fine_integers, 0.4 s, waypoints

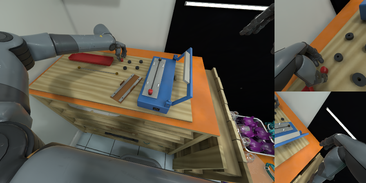R 523 -303 320, 0 0 -100, 97 26 0, 96, tips 17 -13 122, 29 106 123, 6 107 125, -18 107 121. L 721 246 44, 0 0 -100, -96 29 0, 31, tips 17 -23 123, 26 -71 124, 6 -71 124, -13 -41 66. Base. Camera 123 15 482, 59 12 -80, 19 -98 0
52267,-30305,32007,19133,24917,-73,9600,1689,-1277,12192,2906,10601,12348,560,10705,12460,-1798,10686,12106,72103,24598,4400,-18653,25265,29,3084,1691,-2326,12329,2568,-7058,12440,560,-7062,12440,-1314,-4051,6618,0,0,0

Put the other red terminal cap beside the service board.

52234,-30338,32013,19131,24915,-67,9600,1682,-1267,12194,2905,10594,12350,560,10697,12462,-1797,10677,12109,63065,17584,10537,-12422,28810,45,3121,1695,-2339,12331,2599,-7125,12439,560,-7067,12437,-1333,-4051,6667,1,0,3
